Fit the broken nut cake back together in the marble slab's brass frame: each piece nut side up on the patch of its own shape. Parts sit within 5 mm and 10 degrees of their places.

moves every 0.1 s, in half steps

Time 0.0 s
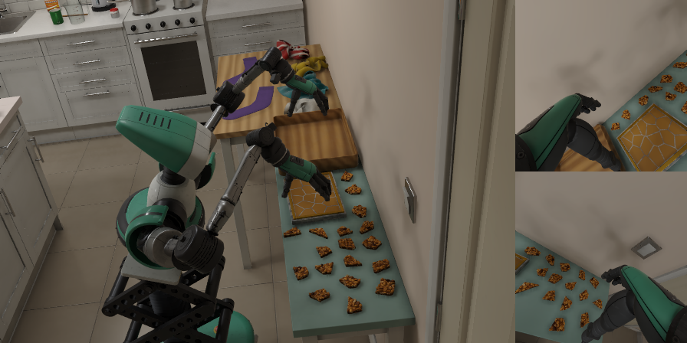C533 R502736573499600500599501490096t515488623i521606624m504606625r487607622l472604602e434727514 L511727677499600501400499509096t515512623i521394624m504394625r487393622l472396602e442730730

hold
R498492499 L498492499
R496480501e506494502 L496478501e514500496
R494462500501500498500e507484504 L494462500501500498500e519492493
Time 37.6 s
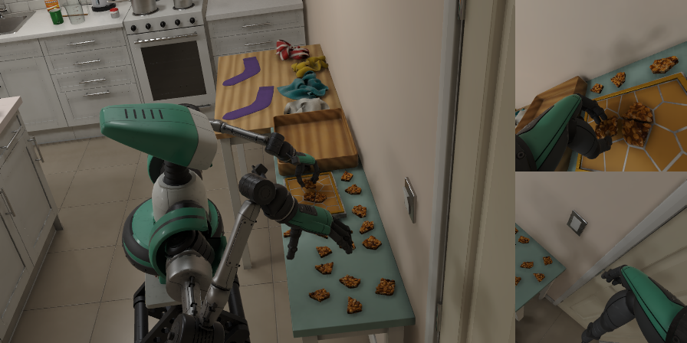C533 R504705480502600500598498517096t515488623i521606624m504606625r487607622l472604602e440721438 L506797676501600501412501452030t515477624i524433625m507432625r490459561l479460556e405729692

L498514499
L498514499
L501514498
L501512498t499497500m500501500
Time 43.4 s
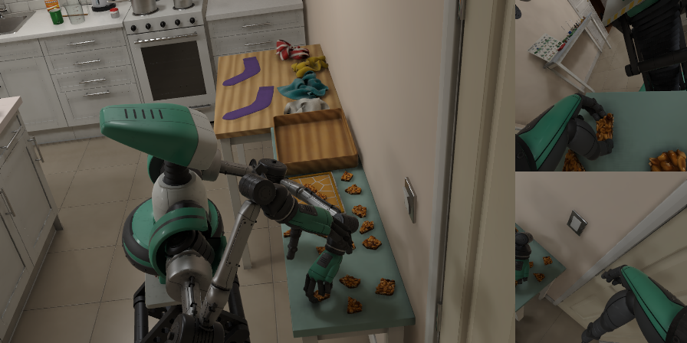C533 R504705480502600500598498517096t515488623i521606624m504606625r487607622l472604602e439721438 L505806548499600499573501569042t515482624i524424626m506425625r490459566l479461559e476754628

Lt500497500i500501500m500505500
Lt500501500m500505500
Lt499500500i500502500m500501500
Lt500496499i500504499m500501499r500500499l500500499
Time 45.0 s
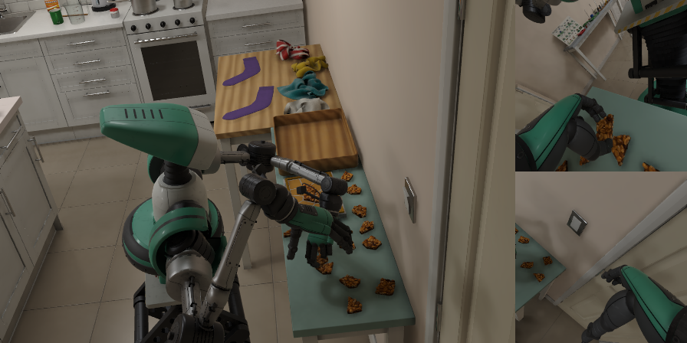C533 R505705480502600500598498517096t515488623i521606624m504606625r487607622l472604602e439721438 L507793570499600499550502587039t515481624i523426625m506428625r490459562l478461556e469751653

L509500636500450500500e420492612
L509502636500448500500e413490602
L509498636500448500500e410484589
L509500636499448502500e410480574
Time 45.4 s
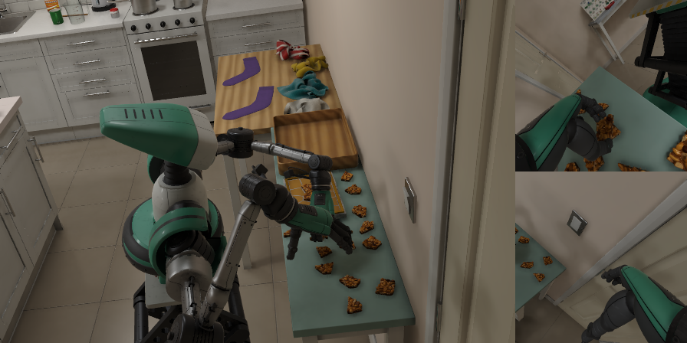C533 R504705480502600500598498517096t515488623i521606624m504606625r487607622l472604602e439721438 L509793602500600498510502599039t515481624i523426625m506428625r490459562l478461556e451748675

L509500636501448502500e412476562
L509500636502450501500e414472552
L509500636500450500500e419470543
L509500636500448500500
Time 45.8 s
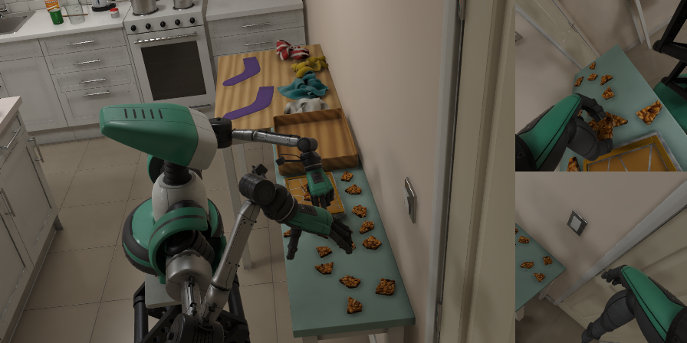C533 R504705480502600500598498517096t515488623i521606624m504606625r487607622l472604602e439721438 L511793630501600498473502596039t515481624i523427625m506428625r490459562l478461556e433743686

L509500636500448500500
L510500634502448501500
L510502634502450501500
L511504630500450500500
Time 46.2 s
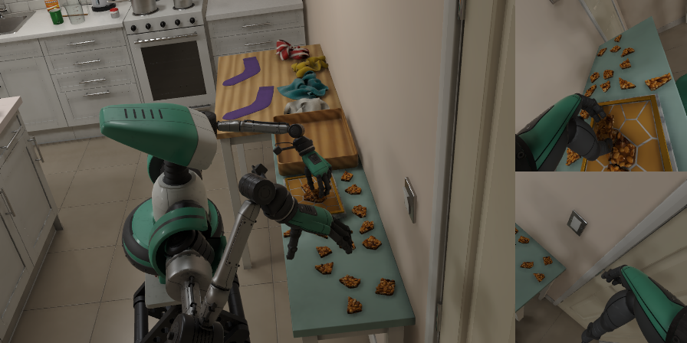C533 R504705480502600500598498517096t515488623i521606624m504606625r487607622l472604602e439721438 L513793659501600499439502579038t515481624i523427625m506428625r490459562l478461556e420737691

L509510621500454500500
L507512600500462500500
L503514576502472501500
L503510547502482501500
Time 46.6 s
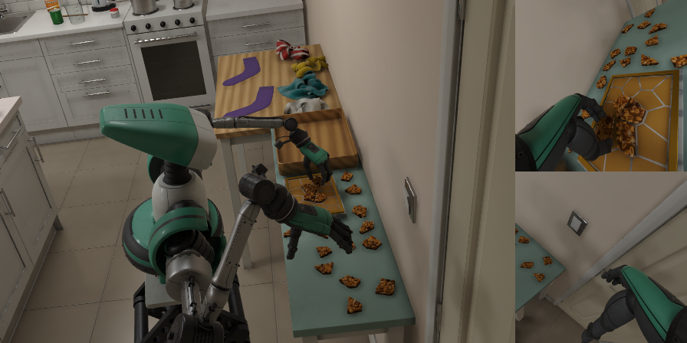C533 R504705480502600500598498517096t515488623i521606624m504606625r487607622l472604602e439721438 L515796678501600499421502561038t515481624i523427625m506428625r490459562l478461556e415735692

L502506523502490501500
hold
L499502502
hold
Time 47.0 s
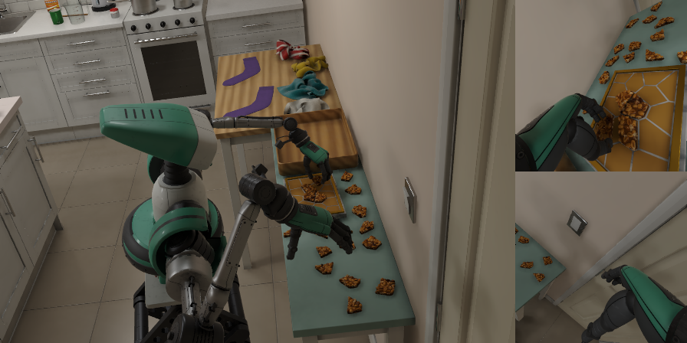C533 R504705480502600500598498517096t515488623i521606624m504606625r487607622l472604602e439721438 L515797680501600499419501559038t515481624i523427625m506428625r490459562l478461556e414735692

hold
L501498498
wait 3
L498500499
L499502498
L497506497
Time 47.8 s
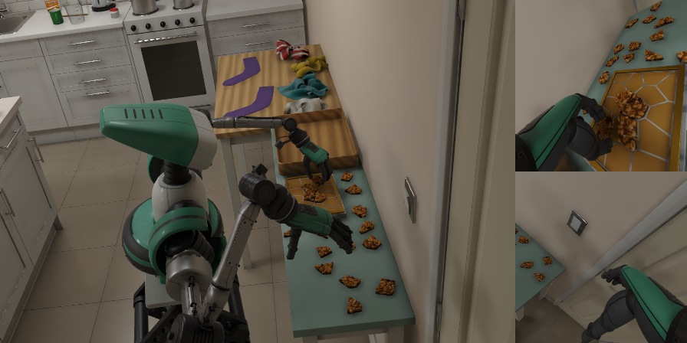C533 R504705480502600500598498517096t515488623i521606624m504606625r487607622l472604602e439721438 L515797680501600499419501559038t515480624i523427625m506428625r490459562l478461556e414735692

L499510498500502500500
L498512499
L500514500
L498514499
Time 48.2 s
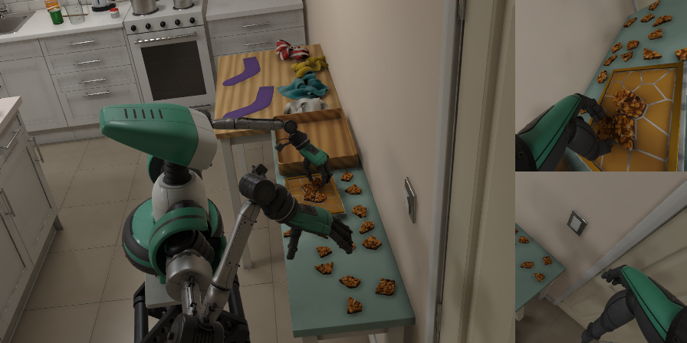C533 R504705480502600500598498517096t515488623i521606624m504606625r487607622l472604602e439721438 L514799679501600499420501560038t515480624i523427625m506428625r490459562l478461556e415736692

L498512499t500498500i500502500m500501500
L498508499t500499500i500501500
L498506499t500501500i500499500m500499500
Lt500501500i500498500m500498500
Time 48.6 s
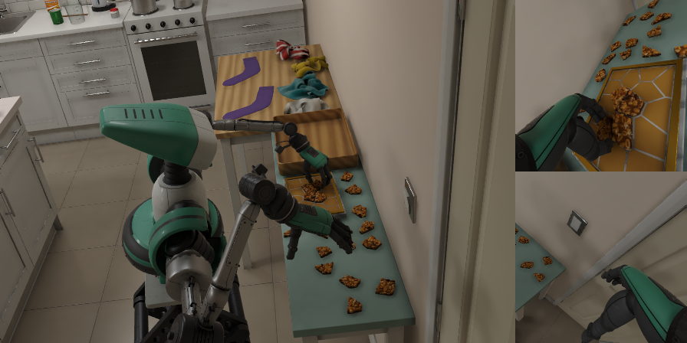C533 R504705480502600500598498517096t515488623i521606624m504606625r487607622l472604602e439721438 L514801679501600499420501560039t515481624i524426625m506428625r490459562l478461556e415736692

Lt500502500i500497500m500497500
Lt500503500i500497500m500497500
Lt500504500i500496500m500496500
Lt500503500m500495500r500500502l500500502
hold
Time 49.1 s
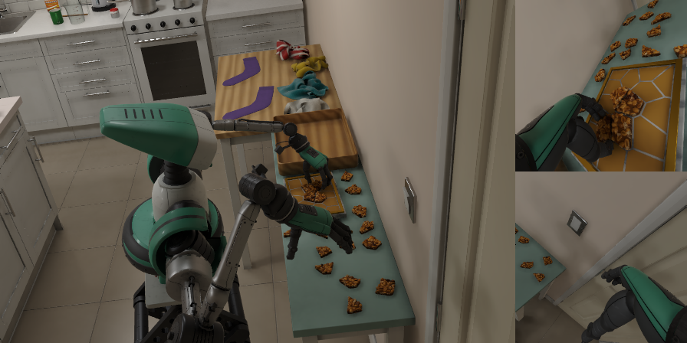C533 R504705480502600500598498517096t515488623i521606624m504606625r487607622l472604602e439721438 L514802679501600499420501560047t515485624i524422625m506423625r490459562l478461556e415736692

Lr500500502
Lr500500502l501500501
L500496500l501500501
L500486500
L501474498
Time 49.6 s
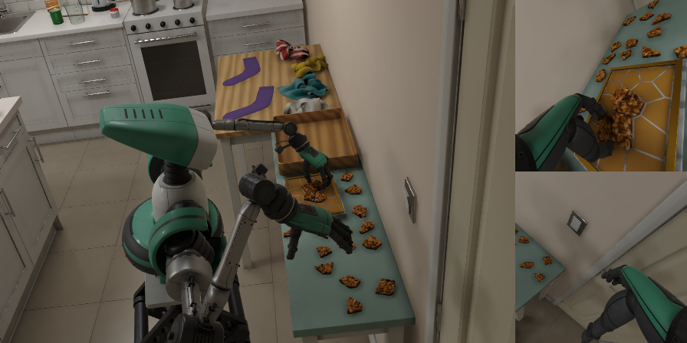C533 R504705480502600500598498517096t515488623i521606624m504606625r487607622l472604602e439721438 L514800679501600499420501560050t515486624i524421625m506420625r490460565l479461559e414736692

L502466494
L507466483t500503501i500497500m500498500
L518472459t500508501i500491500m500492500
L529482434498502499500t500513500i500486500m500487500e526504497
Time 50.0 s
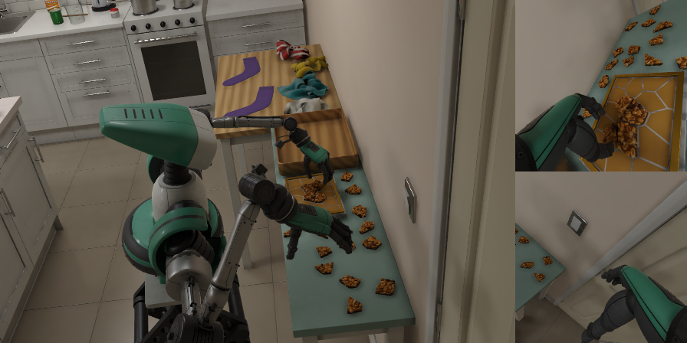C533 R504705480502600500598498517096t515488623i521606624m504606625r487607622l472604602e439721438 L515795677501600499420501560053t515487624i524419625m506419625r490460566l479461559e415735692

L541492408498504499500t500514500i500486500m500486500e541512493
L548496391500504500500e555520489
L551500381500504500500
L553500380500504500500
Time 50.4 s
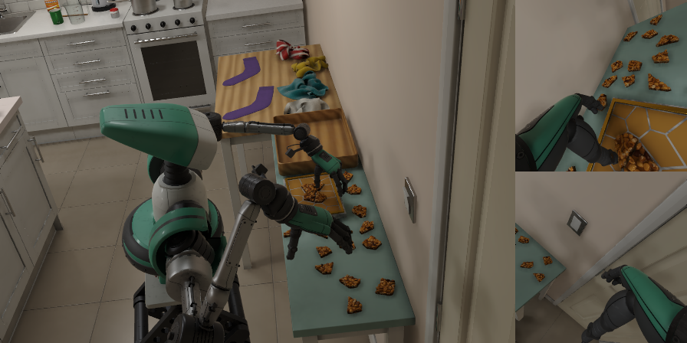C533 R504705480502600500598498517096t515488623i521606624m504606625r487607622l472604602e439721438 L525793654501600499422501562084t515503625i524404626m506404625r490460566l479461559e426739689

L553498380500504500500
L553498382501504498500
L551502381501504498500e581518457
L551504381498504499500e581514450
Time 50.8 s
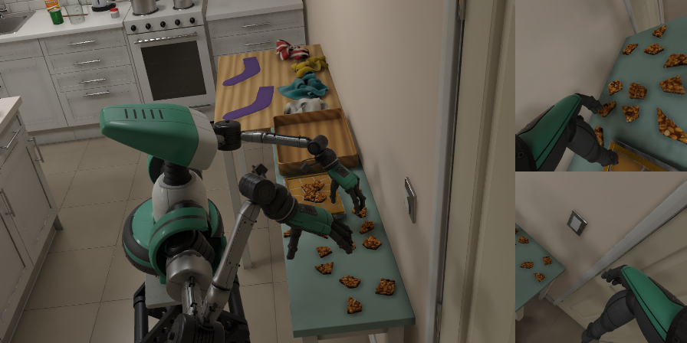C533 R504705480502600500598498517096t515488623i521606624m504606625r487607622l472604602e440721438 L536793629501600499423501564084t515503625i524404626m506404625r490460566l479461559e443744682

L549510385498504499500
L547520393501504498500
L539526413501504498500
L529526435
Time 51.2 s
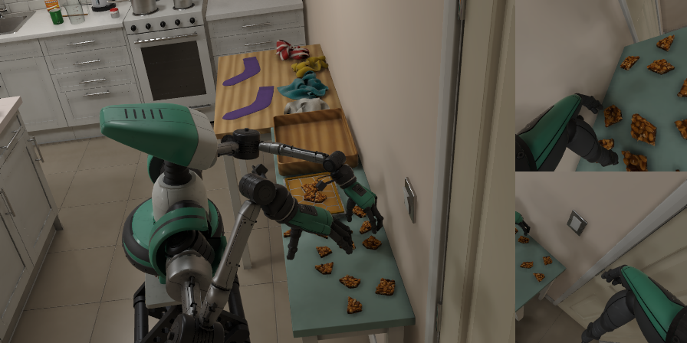C533 R505705480502600500598498517096t515488623i521606624m504606625r487607622l472604602e439721438 L546797606501600499425501567084t515503625i524404626m506404625r490460566l479461559e458748669

L517522461
L507516481
L502508494
hold
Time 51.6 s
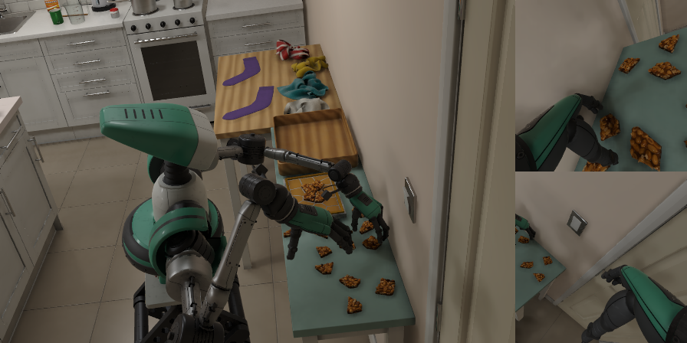C533 R504705480502600500598498517096t515488623i521606624m504606625r487607622l472604602e439721438 L548801601501600499426502567084t515503625i524404626m506404625r490460566l479461559e461750665

L500500500
hold
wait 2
L499508502
L499516502
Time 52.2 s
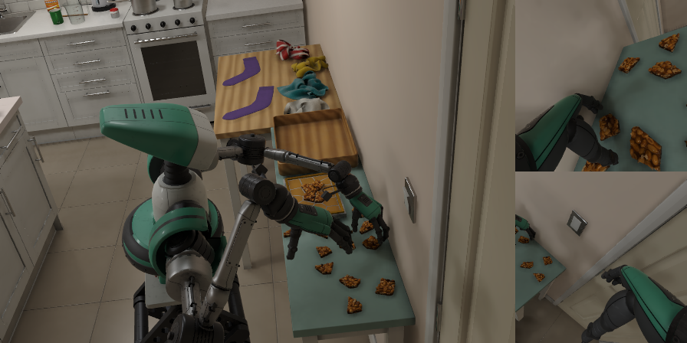C533 R504705480502600500598498517096t515488623i521606624m504606625r487607622l472604602e439721438 L548802601501600499426502567084t515503625i524404626m506404625r490460566l479461559e461750665

L500522500
L500522500t500498500i500502500m500503500
L500518500t500496500i500504500m500505500
L500512500i500504500m500505500
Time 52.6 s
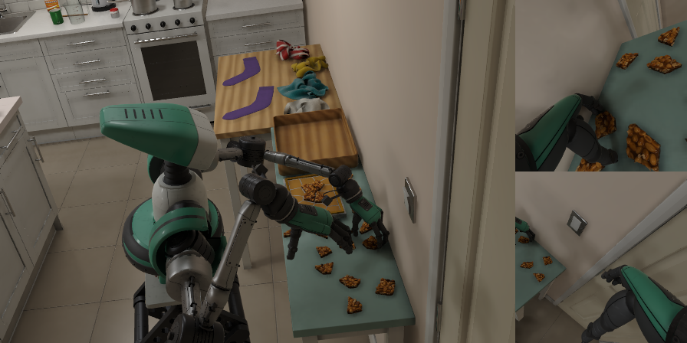C533 R504705480502600500598498517096t515488623i521606624m504606625r487607622l472604602e439721438 L549806601501600499426502567078t515500625i524407626m506408625r490460566l479461559e460752664

L500506500t500496500i500504500m500505500
Lt500496500i500504500m500505500
Li500504500m500505500
Lt500497500i500504500m500505500
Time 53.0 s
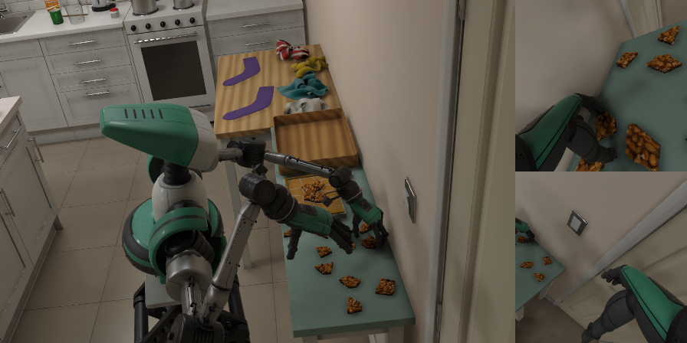C533 R504705480502600500598498517096t515488623i521606624m504606625r487607622l472604602e439721438 L549806601501600499426502567069t515496625i524411626m506413625r490460566l479461559e460752664

Lt500497500i500504500m500505500
Lt500497500i500504500m500505500
Lt500496500i500505500m500505500
Li500505500m500505500
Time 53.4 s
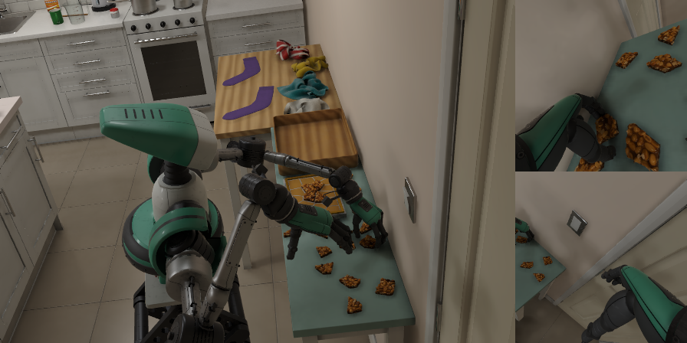C533 R504705480502600500598498517096t515488623i521606624m504606625r487607622l472604602e439721438 L549806601501600499426502567059t515492625i524417626m506419625r490460566l479461559e460752664

Lt500496500i500505500m500505500
Lt500496500i500505500m500505500
Lt500496500i500505500m500505500
Lt500496500i500505500m500505500
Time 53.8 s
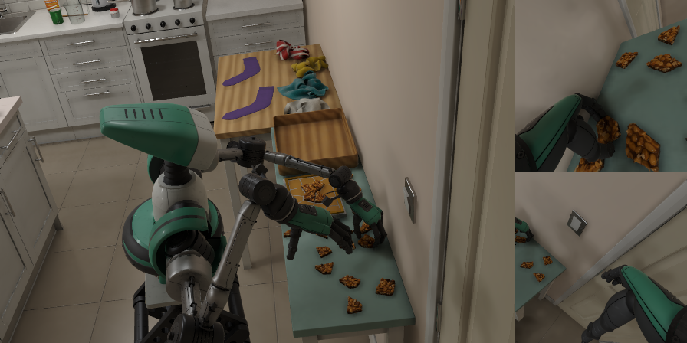C533 R504705480502600500598498517096t515488623i521606624m504606625r487607622l472604602e439721438 L549806601501600499426502567049t515488625i524423626m506425625r490460566l479461559e460752664

Lt500496500i500505500m500505500
Lt500495500i500505500m500505500
Lt500500499i500502500m500501500
Lt500496499m500501499r500500499
Lr500500498l500500498
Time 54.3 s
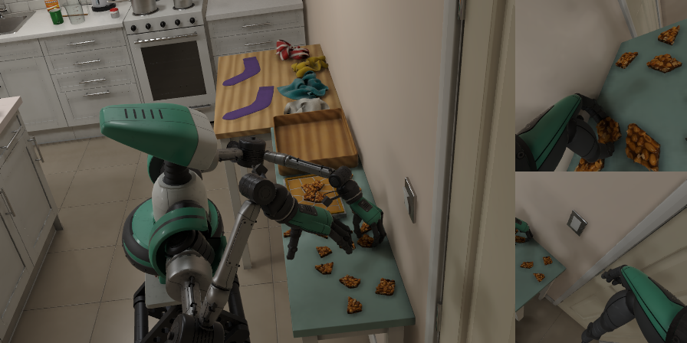C533 R504705480502600500598498517096t515488623i521606624m504606625r487607622l472604602e439721438 L549806601501600499426502567045t515487624i524426626m506428626r490460565l479461559e460752664

Lt501494500i500502499m500503499r500500497
L500496500l500500498
L500480500r500500498l500500498
L500460500t500496500e504478509
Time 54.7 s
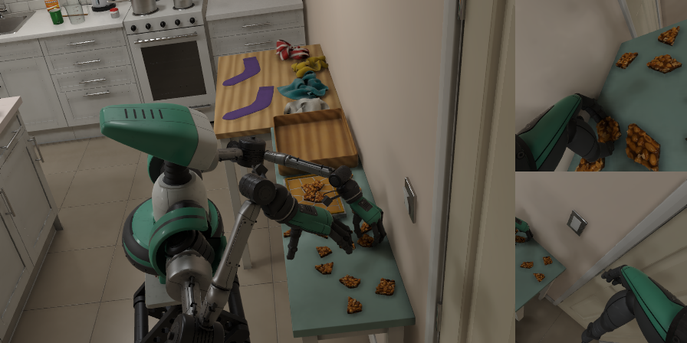C533 R504705480502600500598498517096t515488623i521606624m504606625r487607622l472604602e439721438 L549805601501600499426502567043t515486624i524427625m506429625r490460563l479461557e460752664

L496444505
L492442514500496500500
L480456540500488500500
L469474564499480502500
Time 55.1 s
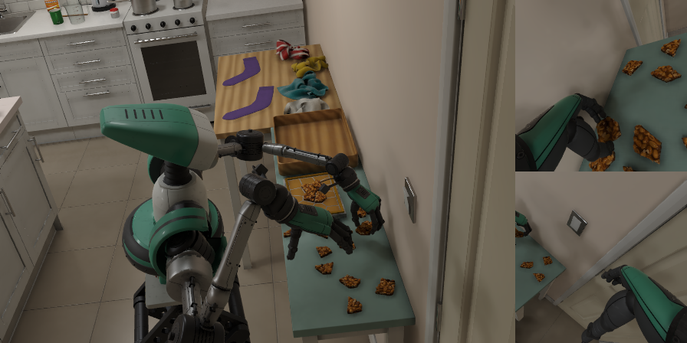C533 R505705480502600500598498517096t515488623i521606624m504606625r487607622l472604602e440721438 L547795605502600499423502564042t515485624i524427625m506429625r490460562l478461556e458747669

L457488592499472502500
L451496607500468500500
L446500616500466500500
L444500615499464502500e409470555
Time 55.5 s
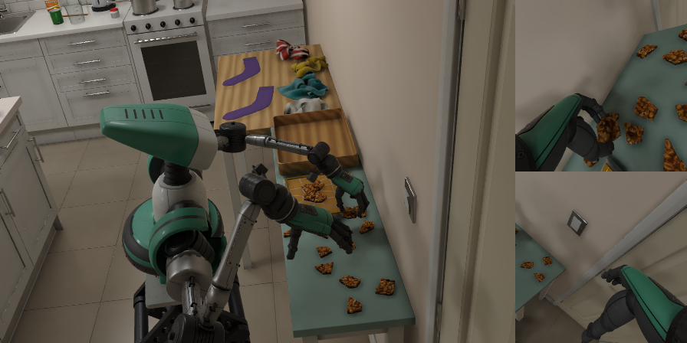C533 R504705480502600500598498517096t515488623i521606624m504606625r487607622l472604602e440721438 L537793626502600499411502545042t515485624i524427625m506429625r490460562l478461556e443744682

L444500615499464502500
L446500616499464502500
L446500616499464502500
L446500616502464501500
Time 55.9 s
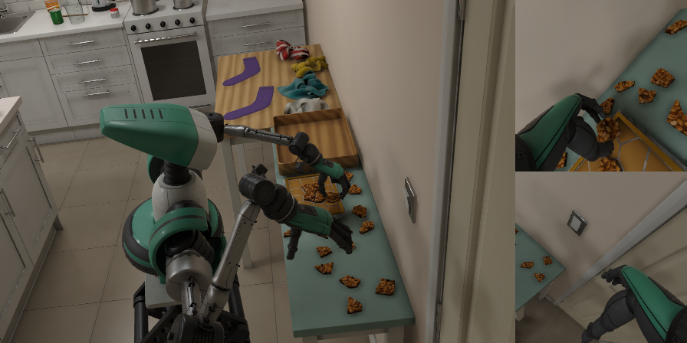C533 R504705480502600500598498517096t515488623i521606624m504606625r487607622l472604602e439721438 L526793650502600499402502520042t515485624i524427625m506429625r490460562l478461556e424738690

L446500616502464501500
L446502616499464502500
L447506612499466502500
L449510604500468500500
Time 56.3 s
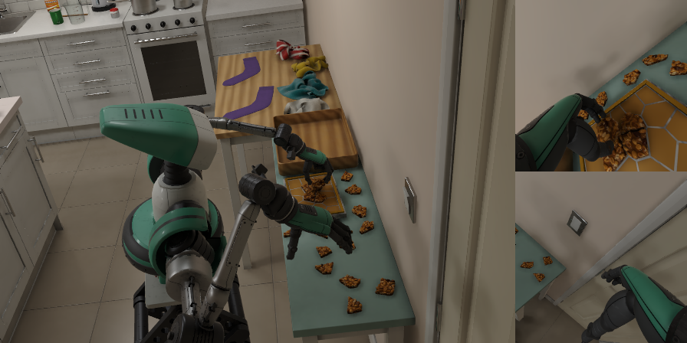C533 R504705480502600500598498517096t515488623i521606624m504606625r487607622l472604602e439721438 L514794675502600500400502494042t515485624i524427625m506429625r490460562l478461556e408730692

L459510586500472500500
L471512565502478501500
L483510539502488501500
L490508520500494500500
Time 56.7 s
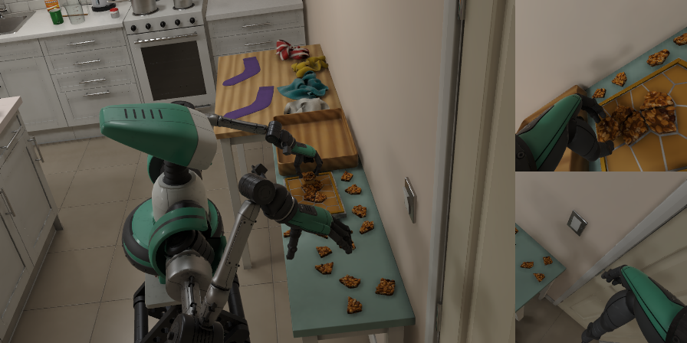C533 R504705480502600500598498517096t515488623i521606624m504606625r487607622l472604602e439721438 L508796689502600501402502478042t515485624i524427625m506429625r490460562l478461556e401726692

hold
L499500502
hold
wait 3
L499506498
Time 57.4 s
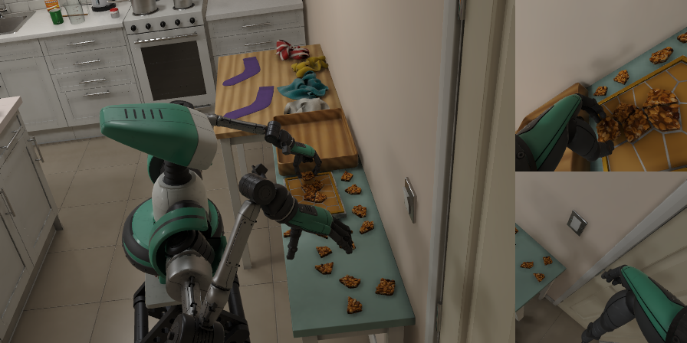C533 R504705480502600500598498517096t515488623i521606624m504606625r487607622l472604602e439721438 L507796690502600500403502477042t515485624i524427625m506429625r490460562l478461556e401726692

L499512498
L498516499500502500500t499496500i500502500
L499514502
L500514500
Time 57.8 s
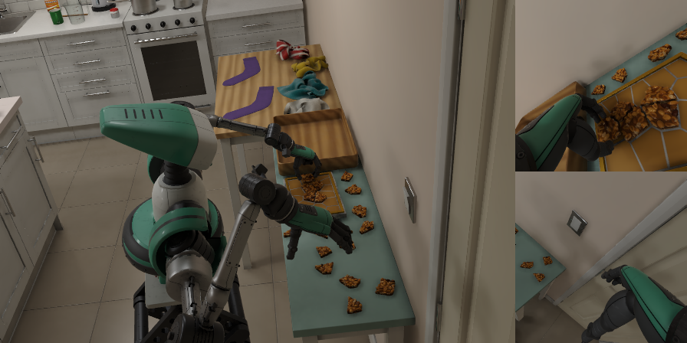C533 R504705480502600500598498517096t515488623i521606624m504606625r487607622l472604602e439721438 L507799690502600500402502478041t514484625i524427625m506429625r490460562l478461556e401726692

L500512500t500497500
L500508500t500499500i500501500m500501500
L500506500t500501500i500499500m500499500
Lt500502500i500498500m500498500
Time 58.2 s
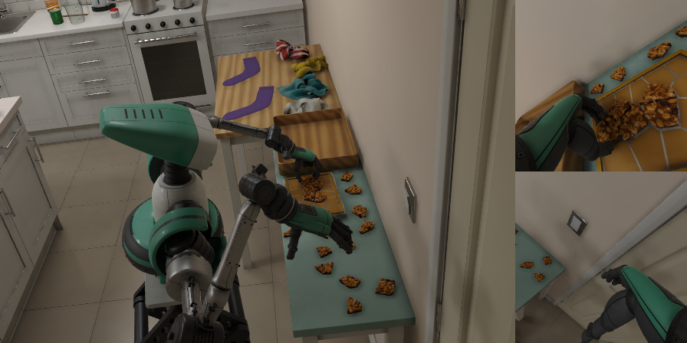C533 R504705480502600500598498517096t515488623i521606624m504606625r487607622l472604602e439721438 L507801690502600500402502478042t514485625i524428625m506429625r490460562l478461556e402727692

Lt500502500i500497500m500497500
Lt501503500i500497500m500497500
Lt501505500i500494500m500493500r500500501l500500501
Lt501503500m500493500r500500502l500500502
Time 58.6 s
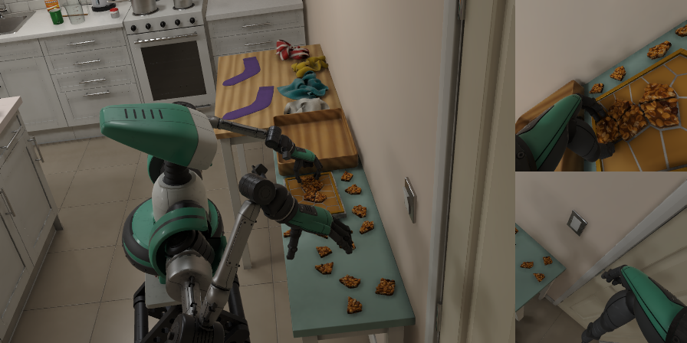C533 R504705480502600500598498517096t515488623i521606624m504606625r487607622l472604602e439721438 L507802690502600500402502478049t515488625i524423625m506425625r490460562l478461556e402727692

Lt500500499i500496500m500494500
Lt500498500r500500502l500500502
Li500499500r500500502
L500496500r500500502l501500501
L500486500l501500501
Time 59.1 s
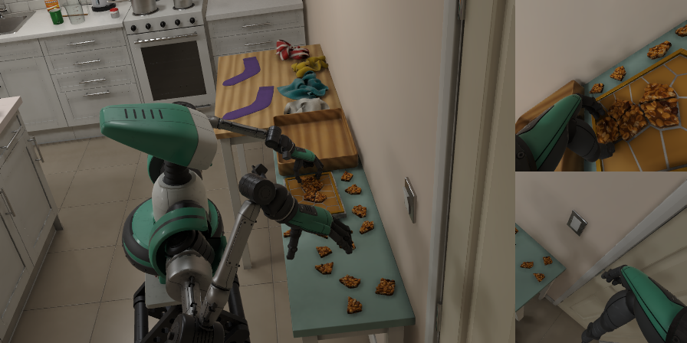C533 R504705480502600500598498517096t515488623i521606624m504606625r487607622l472604602e439721438 L507801690502600500402502478054t515488625i524419625m506419625r490460565l478461559e402727692

L500474500
L498466493500504500500
L495466482500510500500t500497500i500503500m500503500
L487474457500524500500t500495500i500505500m500505500
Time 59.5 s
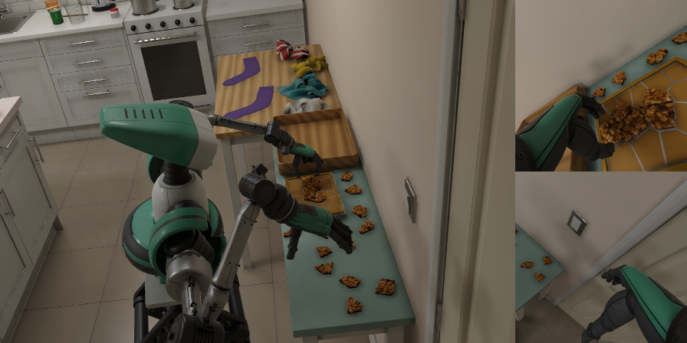C533 R504705480502600500598498517096t515488623i521606624m504606625r487607622l472604602e439721438 L507795688502600500402502481053t515487625i524420625m506419625r490460566l479461559e400725692

L482482432500540500500i500505500m500505500
L476492404500558500500t500495500i500505500m500505500
L470498387500568500500t500496500
L466500378500574500500t500497499i500501500r500500499
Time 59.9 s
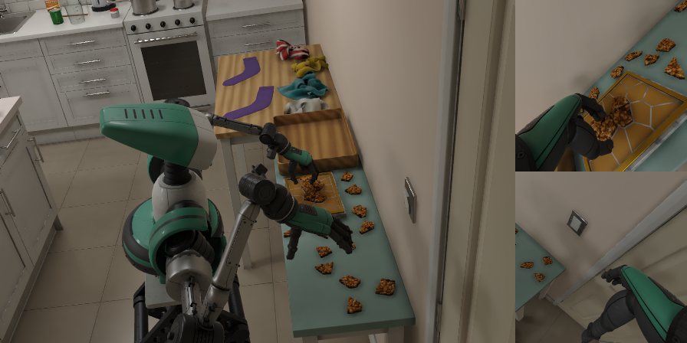C533 R504705480502600500598498517096t515488623i521606624m504606625r487607622l472604602e439721438 L502793670502600500402502519041t515482625i524426625m506426625r490460566l479461559e397723692

L467500376500576500500t500499500i500501500m500501500r500500501
L467502374500576500500t500497500i500501500m500502500r500500499
L467504374499574502500t500497500i500502500r500500498l500500498
L469512377499572502500t500499500i500500501m500499500r499500500l500500501
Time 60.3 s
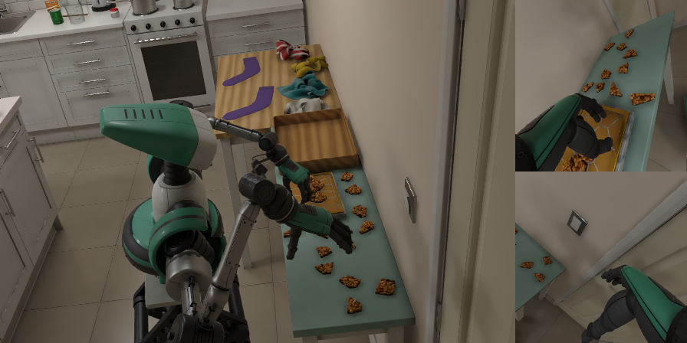C533 R504705480502600500598498517096t515488623i521606624m504606625r487607622l472604602e439721438 L494793644502600500426501567036t515479624i524427625m506428625r490460565l479461559e402726692

L470520385499568502500t500501500i500499500m500499500r500500501l500500501
L475526405498558499500i500499500e554536499
L481526430498544499500
L489522457500526500500
